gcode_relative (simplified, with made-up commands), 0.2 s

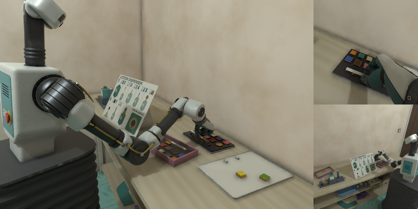R 675 -247 42, 11 36 -93, 96 -30 0, 0, tips 15 36 124, 16 55 125, 7 46 62, -10 43 56, -22 42 51. Base. Camera -221 -853 534, 67 68 -30, 72 -70 1

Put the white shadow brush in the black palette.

G91 G1 X0.9 Y-0.8 Z-3.1 A0.0 B0.0 C0.0 S0.5
